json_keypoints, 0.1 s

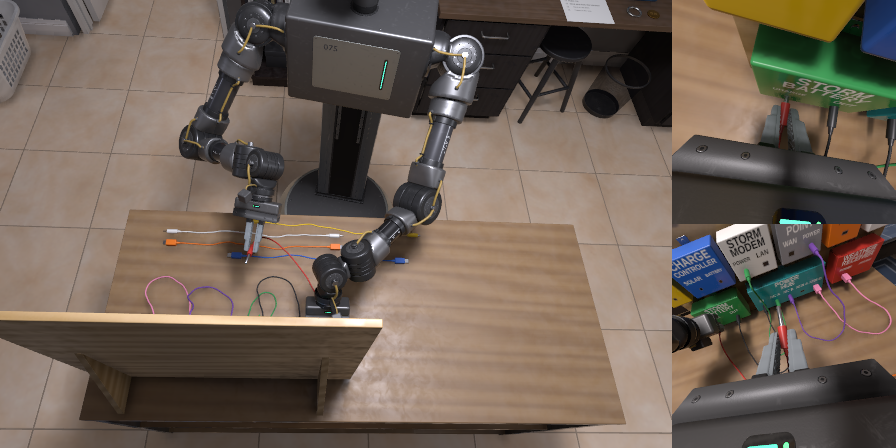R 575 -170 204, 82 0 -57, 0 -100 0, 12. L 732 58 60, 56 10 -82, 17 -98 0, 12. Base. Camera 1015 55 1261, -46 -2 -89, -18 98 7
{"right": {"points": [477.0, -169.4, 272.6, 575.4, -153.9, 203.8, 575.3, -185.6, 203.9]}, "left": {"points": [664.7, 46.4, 158.7, 734.9, 42.9, 60.1, 729.4, 74.1, 60.2]}, "base": [0.0, 0.0, 0.000]}

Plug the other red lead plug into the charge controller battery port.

{"right": {"points": [478.6, -169.4, 271.8, 576.8, -159.7, 202.8, 576.8, -179.7, 202.9]}, "left": {"points": [679.7, 49.6, 157.8, 749.9, 51.3, 60.0, 746.5, 71.0, 59.9]}, "base": [0.1, 0.0, -0.001]}
